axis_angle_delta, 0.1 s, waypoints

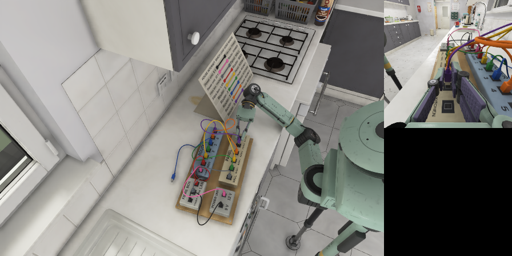R 573 -197 100, -2 97 -26, 100 2 0, 13. Base. Camera 456 606 1197, 25 -56 -79, -94 -34 -6

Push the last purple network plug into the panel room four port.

position: 0.0 0.1 -0.4; rotation: 0.22 -0.98 0.00 1.1; gripper: 0.0
base: 0.0 0.1 0.0
